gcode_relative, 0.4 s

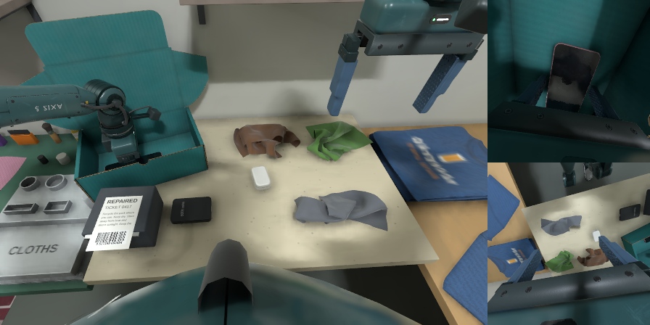R 366 -198 316, 0 0 -100, 0 100 0, 110. L 546 260 16, 0 1 -100, -94 -33 0, 82. Base. Head -3 48. Camera 108 -4 496, 67 -4 -74, -5 -100 0

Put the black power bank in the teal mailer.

T2 G91 G1 X-0.1 Y0.0 Z33.7
